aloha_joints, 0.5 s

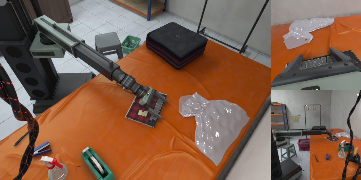R joints 44 308 27 -38 -33, 839 -665 817, 76 -35 -55, -41 -91 0, 110. Torso joints 458. Camera 651 -1316 1778, 3 64 -77, 100 -4 0
[0.771, 0.308, 0.477, -0.664, -0.581, 1.00, 0.458]

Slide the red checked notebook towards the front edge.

[0.773, 0.209, 0.314, -0.615, -0.379, 1.00, 0.458]
